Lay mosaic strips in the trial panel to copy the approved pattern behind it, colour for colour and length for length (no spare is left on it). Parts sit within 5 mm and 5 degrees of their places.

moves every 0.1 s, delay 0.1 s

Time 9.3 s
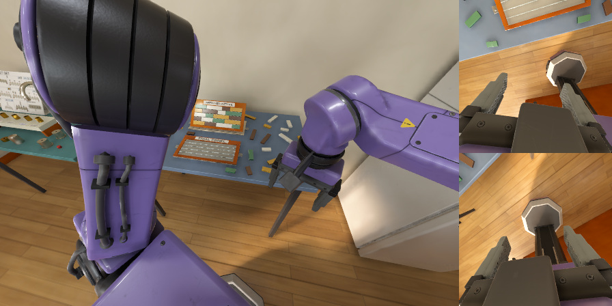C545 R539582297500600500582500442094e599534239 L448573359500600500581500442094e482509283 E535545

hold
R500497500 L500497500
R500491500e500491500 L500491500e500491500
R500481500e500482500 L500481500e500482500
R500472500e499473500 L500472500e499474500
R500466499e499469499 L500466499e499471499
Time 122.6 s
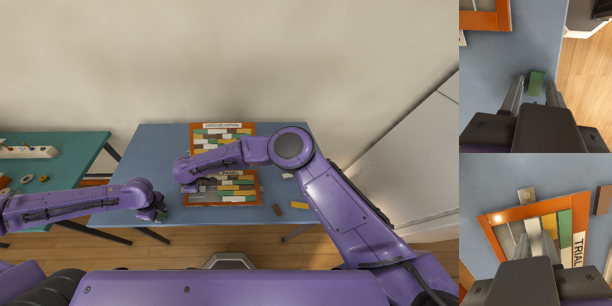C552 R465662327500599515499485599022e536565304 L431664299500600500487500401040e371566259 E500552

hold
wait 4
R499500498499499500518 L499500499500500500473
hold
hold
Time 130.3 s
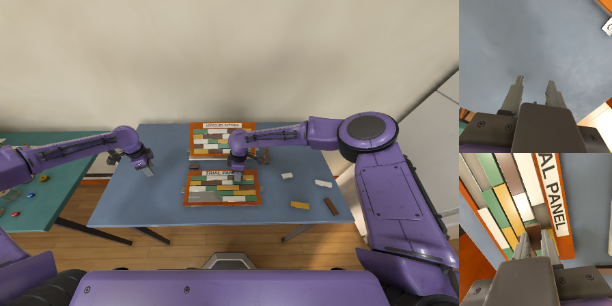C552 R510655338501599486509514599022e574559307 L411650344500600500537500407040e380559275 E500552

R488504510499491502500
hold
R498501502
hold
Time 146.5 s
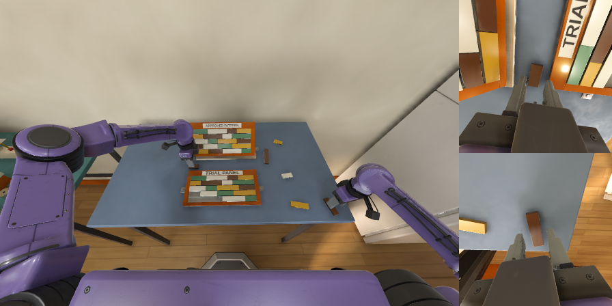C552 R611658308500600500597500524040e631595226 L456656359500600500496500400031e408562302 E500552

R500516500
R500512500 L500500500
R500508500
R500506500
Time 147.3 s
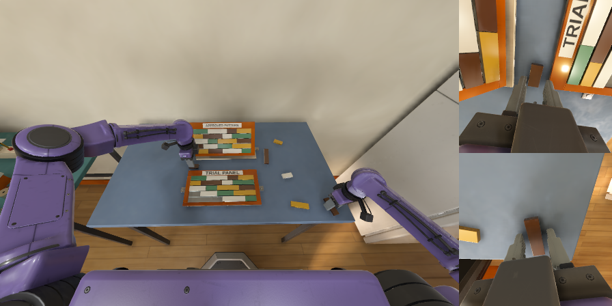C552 R611664308500600500597500523040e631596227 L456656359500600500496500400031e408562302 E500552

hold
R500500500500500500474
hold
R500500500
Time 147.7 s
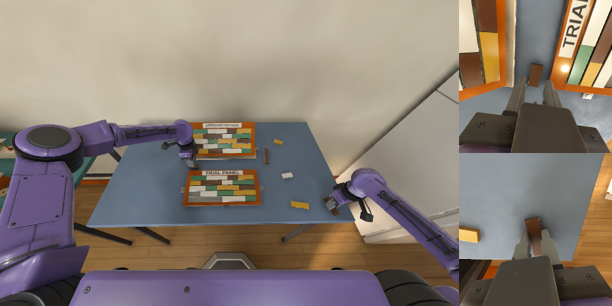C552 R611664308500600500597500523022e631596227 L456656359500600500496500400031e408562302 E500552

hold
R500496500
R500489500
R494481500500498500500
R484475500501495500500
R467474502501490500500e504490511
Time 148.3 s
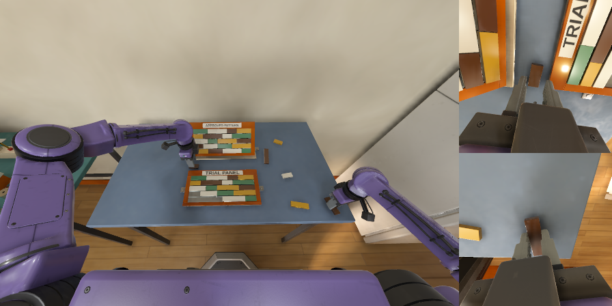C552 R611662308500600500597500523022e631595227 L456656359500600500496500400031e408562302 E500552

R450476503502484500500
R437480504502481500500
R433485504502480500500
R434489503502480500500e505413564
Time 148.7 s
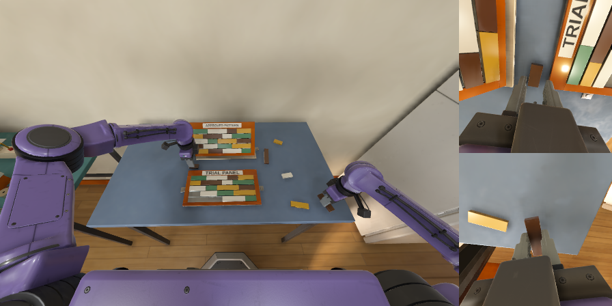C552 R598654309500600502593499536022e633590232 L456656359500600500496500400031e408562302 E500552

R433492502502479500500e489399578
R428495502502478500500e473409585
R422498503502477500500e459429587
R418499503502476500500e451453583
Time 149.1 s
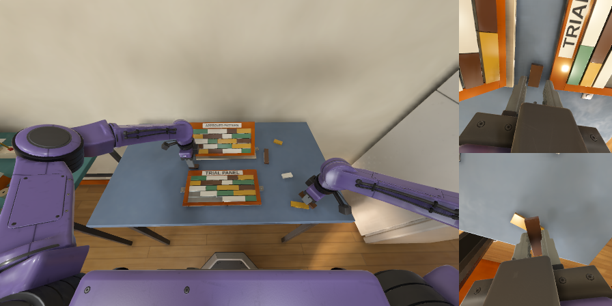C552 R578651310501600504583496555022e632562254 L456656359500600500496500400031e408562302 E500552

R418501503502475500500e446469576
R418501503502475500500e443479569
R419502503503476501500e439488562
R419503503503476500500e435493557
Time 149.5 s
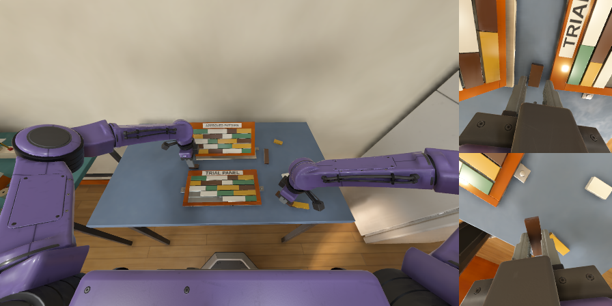C552 R555651311502600507567494574022e617549279 L456656359500600500496500400031e408562302 E500552

R419503503503476500500e432498550
R419504504503476499500e430503544
R419504504502476499500e430507537
R419504503502476499500e430510531
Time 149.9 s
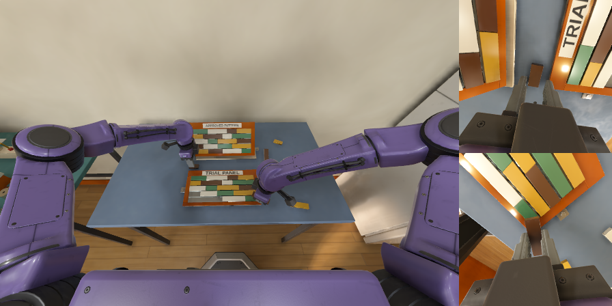C552 R531652312501600510546491588022e596547296 L456656359500600500496500400031e408562302 E500552

R419504503502476499500e430513525
R420504503503476499500e431515519
R423505504503477499500e435518514
R429505504503479499500e441519509
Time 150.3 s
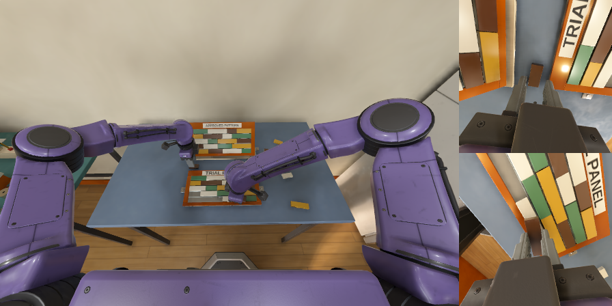C552 R507653314501599512522488597022e574550305 L456656359500600500496500400031e408562302 E500552

R441506503502483499500e451518505
R456507502502487499500e462515502
R473505501e478511501
hold
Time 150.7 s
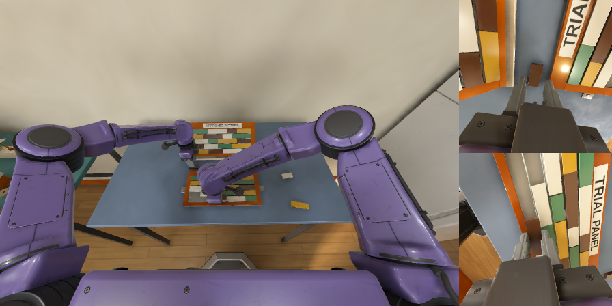C552 R488655314501599514502486599022e558556307 L456656359500600500496500400031e409562302 E500552

hold
hold
hold
hold
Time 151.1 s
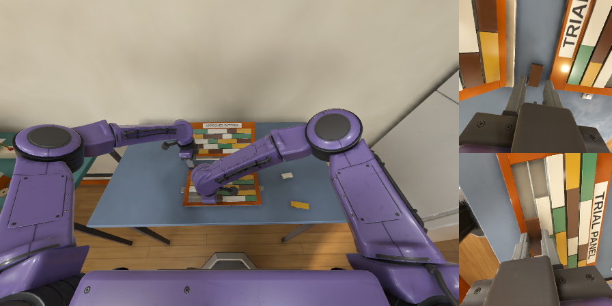C552 R484656315500599515499485599022e555557307 L456656359500600500496500400031e408562302 E500552

R499505500 L500506500
R499510500 L501512500
R500514500 L501517500
R501515500 L501517500
R501511499 L501515501
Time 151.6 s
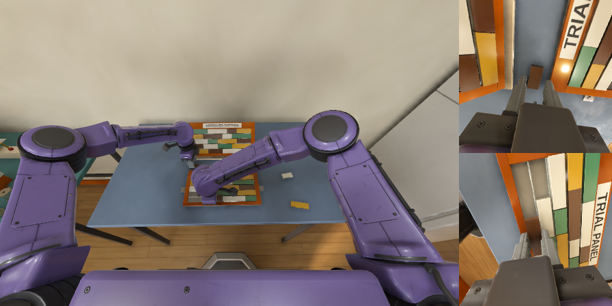C552 R484658315500599515499485599022e554558307 L456659359500600500496500400031e409564302 E500552

R501507498 L501512500
R502504498 L500509500
R503502499 L500506500
hold
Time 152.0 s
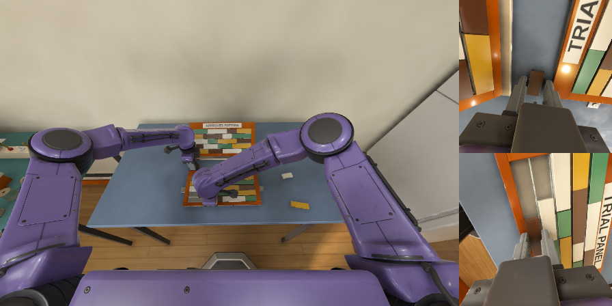C552 R484661314500599515499485599022e553560307 L456663359500600500496500400031e410566303 E500552

hold
hold
hold
R501500499500500500518 L500500499500500500483
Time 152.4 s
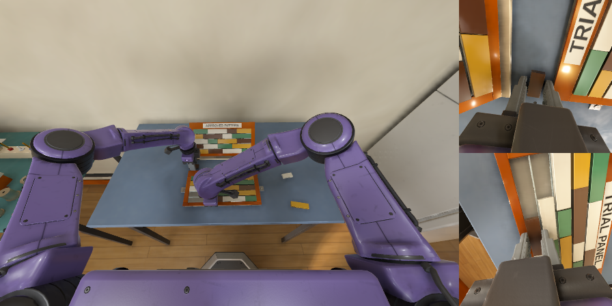C552 R484662314500599515499485599022e554560307 L456664359500600500496500400031e411566303 E500552

hold
hold
hold
R500496500 L500496500
R500489500 L500489500
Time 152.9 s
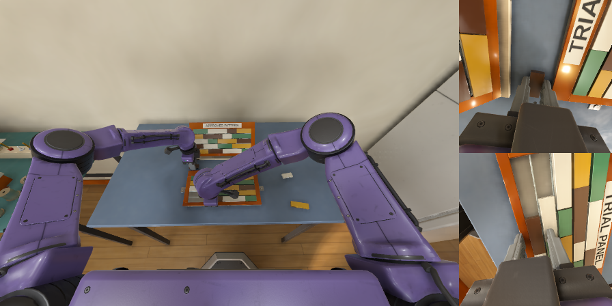C552 R485662314500599515499485599040e554560307 L456664359500600500496500400022e411566303 E500552

R506482499499500500500 L501483498e494492496
R517478498499501500500 L501480495501500500500
R535479497498502500500e537483498 L503480489
R553482497498503500500e553483496 L503481482502499500500
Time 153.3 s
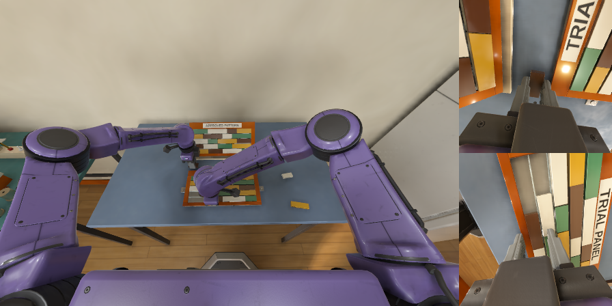C552 R486657314500599515499485599040e556557307 L456660359500600500496500400022e409564302 E500552

R566487497497503501500e565485492 L505483475503499500500
R574491496496504501500e571487487 L506486470503499500500
R577495495496504500500e573491482 L506490468503499500500
R578497494496504500500e572495476 L506493467503499500500
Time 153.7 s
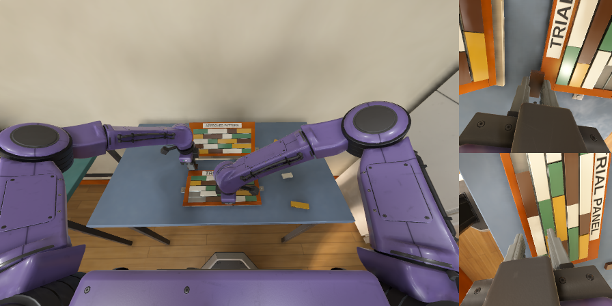C552 R504653313499599512502488599040e574552305 L457655352500600503497503400022e405559299 E500552

R578500495496504500500e573498470 L505496466503499500500
R579501495496504500500e572502463 L505499466503498500500
R579503495496505500500e572505456 L506501466503498500500
R579503494496504499500e569509450 L506503466503499500500
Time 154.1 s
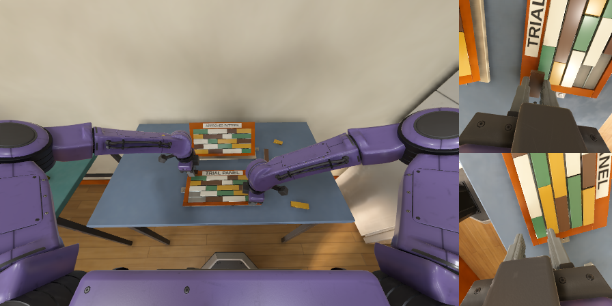C552 R528652312499600508506492599040e597550297 L459653342500600507498507400022e401555296 E500552

R579504494496505499500e563513445 L506503466504499500500
R578505495496504499500e560518439 L506504466503499500500
R576506495496504499500e553522436 L505504467503499500500
R573507495497504499500e546528434 L505504468503499500500
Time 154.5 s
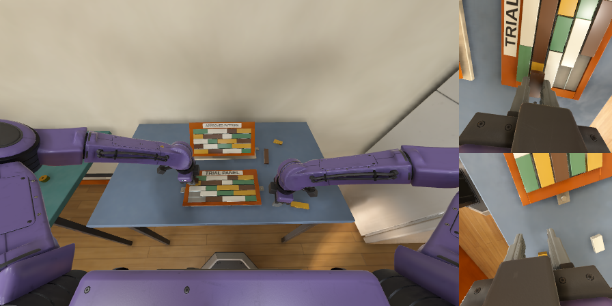C552 R551653311499600504511496599040e618554280 L461654332500599511500511401022e399552294 E500552

R564507495497503499500 L504505472
R552508496497503499500 L504505478502499500500
R536507497 L502504485
R521506499 L501503492
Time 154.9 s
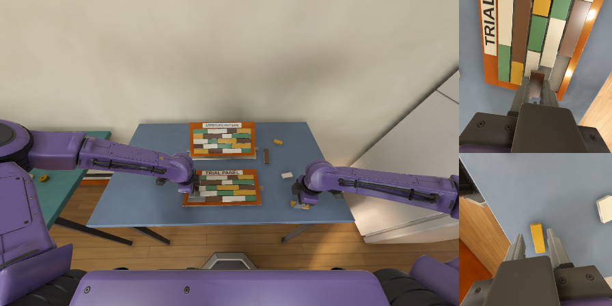C552 R572654309499600501515499599040e630562261 L462655323500599514501514401022e398551293 E500552

R510503499
hold
hold
L500500499501500500500
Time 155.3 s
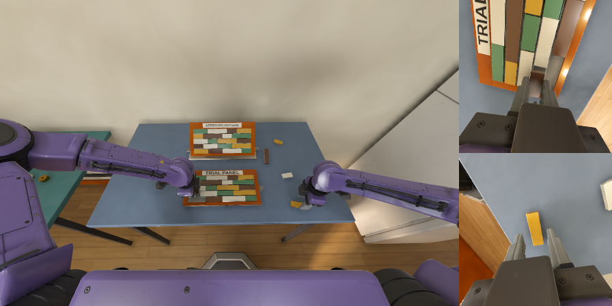C552 R577656309500600500516500599040e632565257 L462656321500599514501514401022e399551293 E500552

R500500500
hold
hold
hold
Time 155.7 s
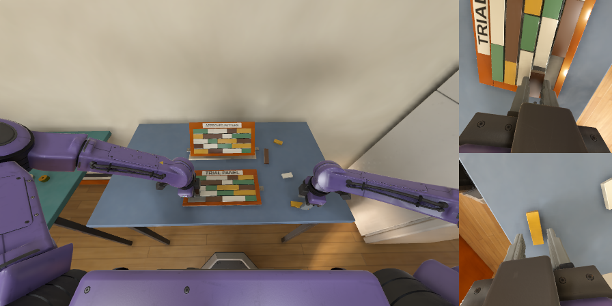C552 R577656309500600500516500599040e632565257 L462656321500599515501515401022e399551293 E500552

R500506500 L501504501
R501512500 L501509501
R501517500 L501513501
R500518501 L501514501
